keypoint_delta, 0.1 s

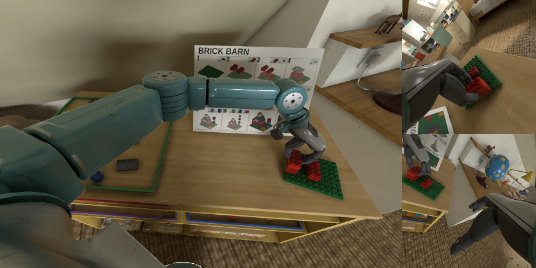R 455 258 -19, 0 100 0, 53 0 85, 96, tips 15 -12 123, 21 106 124, 4 106 125. L 296 409 257, 0 100 0, -94 0 35, 25, tips 15 -26 124, 20 -65 125, 4 -66 125. Base. Head 32 49. Camera 457, 0 76 66, 100 0 0

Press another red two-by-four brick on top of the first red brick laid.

R500500500t500500500 L501501499514500495486500505t504467487i499524491m500511496
